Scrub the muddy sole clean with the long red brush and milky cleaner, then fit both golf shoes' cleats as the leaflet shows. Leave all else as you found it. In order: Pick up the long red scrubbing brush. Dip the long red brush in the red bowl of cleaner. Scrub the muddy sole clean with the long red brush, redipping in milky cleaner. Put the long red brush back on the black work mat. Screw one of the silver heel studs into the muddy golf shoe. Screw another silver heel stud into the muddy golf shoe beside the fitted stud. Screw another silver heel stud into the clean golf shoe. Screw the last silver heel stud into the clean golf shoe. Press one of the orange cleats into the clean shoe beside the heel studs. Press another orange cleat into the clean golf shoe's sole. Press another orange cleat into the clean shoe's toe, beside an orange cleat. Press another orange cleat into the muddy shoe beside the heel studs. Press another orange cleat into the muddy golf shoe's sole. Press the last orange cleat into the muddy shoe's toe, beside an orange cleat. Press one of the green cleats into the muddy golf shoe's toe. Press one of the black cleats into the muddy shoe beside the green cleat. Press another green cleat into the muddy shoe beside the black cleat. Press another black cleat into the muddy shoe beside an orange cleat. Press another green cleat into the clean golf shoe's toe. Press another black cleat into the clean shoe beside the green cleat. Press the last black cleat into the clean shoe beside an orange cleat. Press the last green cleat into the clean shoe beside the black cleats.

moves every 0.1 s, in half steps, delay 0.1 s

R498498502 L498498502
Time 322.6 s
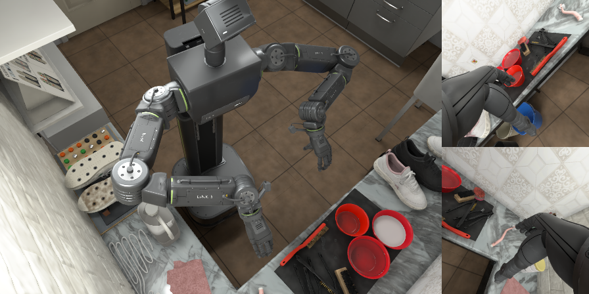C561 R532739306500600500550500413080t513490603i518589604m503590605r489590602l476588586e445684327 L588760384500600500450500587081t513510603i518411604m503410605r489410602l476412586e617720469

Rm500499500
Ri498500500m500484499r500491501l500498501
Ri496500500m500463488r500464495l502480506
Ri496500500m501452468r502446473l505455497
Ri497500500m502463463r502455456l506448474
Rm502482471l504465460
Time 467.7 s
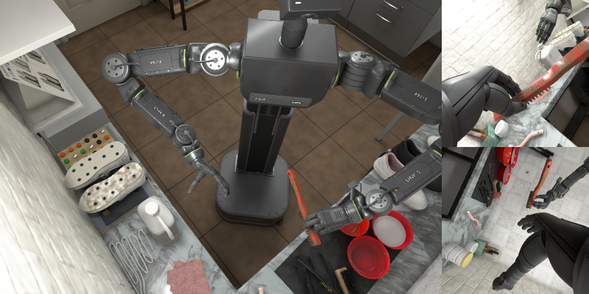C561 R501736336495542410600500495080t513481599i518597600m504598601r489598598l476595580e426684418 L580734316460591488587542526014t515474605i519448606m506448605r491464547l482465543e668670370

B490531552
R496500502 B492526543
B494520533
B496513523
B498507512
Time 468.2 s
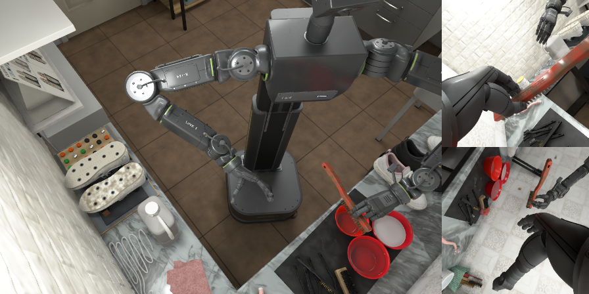C561 R529736333508542410600500509080t513481599i518597600m504598601r489598598l476595580e443685403 L611734325462591482582542539014t515474605i519448606m506448605r491464547l482465543e689670390

hold
hold
hold
hold
hold
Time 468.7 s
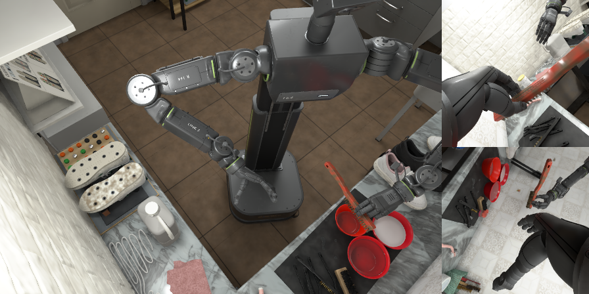C561 R529736332509542410600500510080t513481599i518597600m504598601r489598598l476595580e444685402 L611734325462591482582542539014t515474605i519448606m506448605r491464547l482465543e690670391

L514508503504492502500
L526518505508482506500
L540530504514472507500
L548536506518466509500
L554538506520462509500t500476490
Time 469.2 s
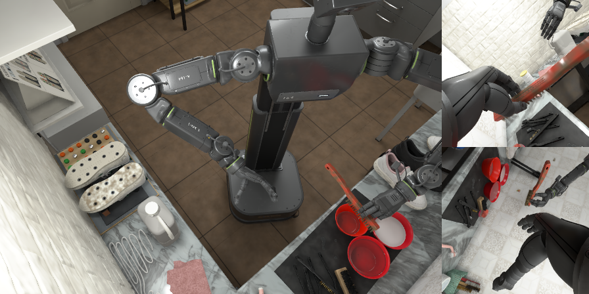C561 R530736333509542410600500510080t513481599i518597600m504598601r489598598l476595580e444685402 L617738326461591483574542552014t515474605i519448606m506448605r491464547l482465543e692673395

L556540508520462511500
L556540506520460511500
L556542506520460511500
L556542506520460511500
L556542506520462509500
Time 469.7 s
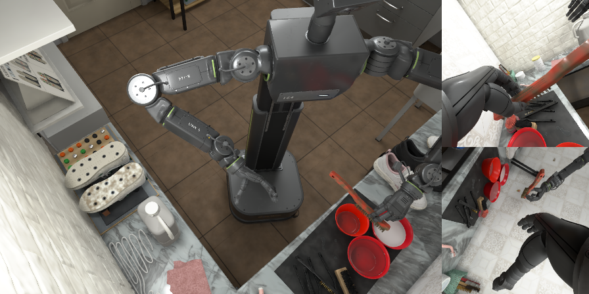C561 R530736333509542410600500510080t513481599i518597600m504598601r489598598l476595580e444685402 L628747327458590485552537577014t514474605i519448606m506447605r491464547l482465543e695678403

L556542506520460509500
L556542506520460509500
L556542506520460511500
L556542508520462511500
L554542508520462511500
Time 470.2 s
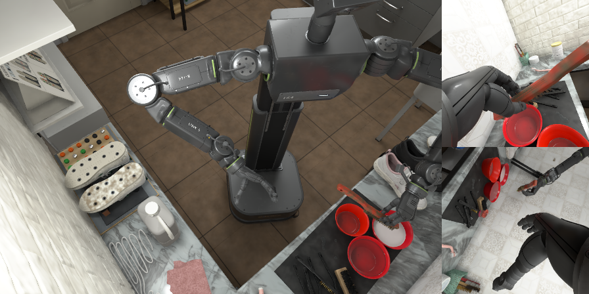C561 R530736333509542410600500510080t513481599i518597600m504598601r489598598l476595580e444685402 L640756327455588486525527593014t514474605i519448606m506447605r491464547l482465543e697683408

L554542506520460509500
L554540506520460509500
L556540506518460509500
L556540506518460511500
L556542508520460511500
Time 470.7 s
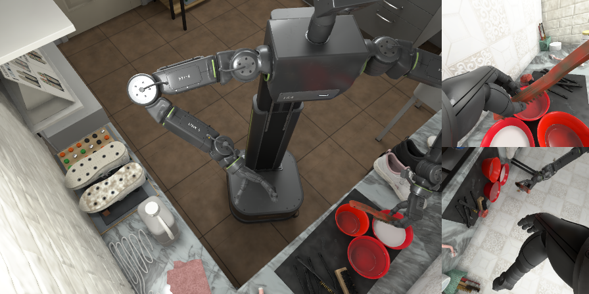C561 R530736333509542410600500510080t513481599i518597600m504598601r489598598l476595580e444685402 L652765328452587486495513599014t514474605i519448606m506447605r491464547l482465543e697687412

L554542506520460511500
L550544506520462509500
L544548504518464507500
L538556505516470507500
L528566503510480506500
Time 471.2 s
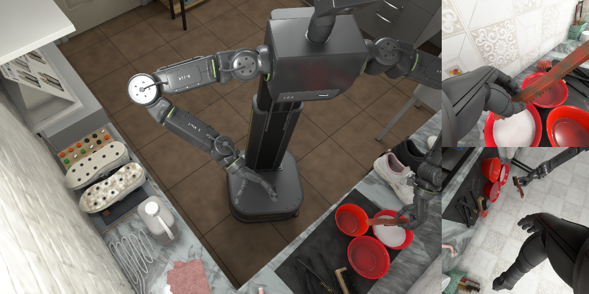C561 R530736333509542410600500510080t513481599i518597600m504598601r489598598l476595580e444685402 L662775329450585485468498595014t514474605i519448606m506447605r491464547l482465543e697690412

L518576503
L508582504t502476491
L504582504500498498500
L502572504
L500556504
